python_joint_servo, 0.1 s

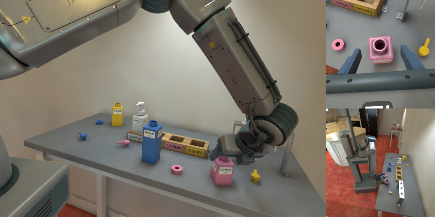R joints 60 52 -21 94 74 63 45, 358 -506 95, 68 13 -72, 17 -99 -1, 78. Torso joints 569. Base. Camera -173 -338 367, 96 7 -26, 9 -99 8
arm.servo_j([1.052, 0.907, -0.361, 1.632, 1.298, 1.104, 0.778])
arm.gripper.move(0.078)
torso.move(0.569)
base.move(0.000, 0.000, 0.000)

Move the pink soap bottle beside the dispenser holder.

arm.servo_j([1.037, 0.948, -0.336, 1.620, 1.334, 1.065, 0.763])
